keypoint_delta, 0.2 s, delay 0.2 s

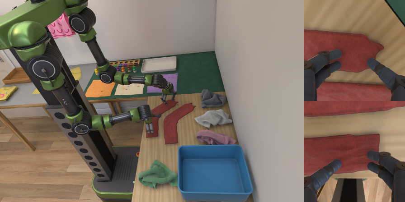R -180 1024 878, 0 100 0, 1 0 -100, 45, tips 0 -32 145, 12 30 146, -12 30 146. L -41 1024 1126, 0 100 0, 84 0 54, 45, tips 0 31 145, 12 -31 146, -12 -31 146. Base. Camera 1062, -11 66 74, 99 17 0

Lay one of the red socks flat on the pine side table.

R501515502500500504499500495t500500500i500501500m500501500 L500516501505499504497499499t500500500i500500500m500500500 B500500500
